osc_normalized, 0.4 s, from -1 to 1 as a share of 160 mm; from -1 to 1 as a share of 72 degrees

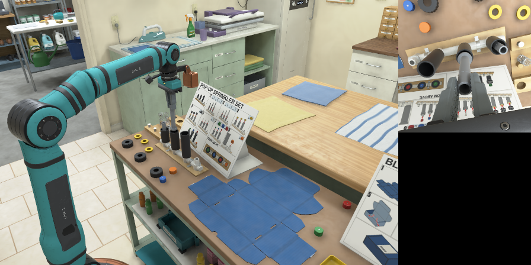R 647 -62 248, 0 0 -100, 38 92 0, 18. Base. Camera -327 -784 793, 74 45 -49, 50 -87 -4

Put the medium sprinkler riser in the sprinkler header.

[-0.003, 0.002, -0.156, 0.000, 0.000, 0.000, 0.82, 0.000, 0.000, 0.000]
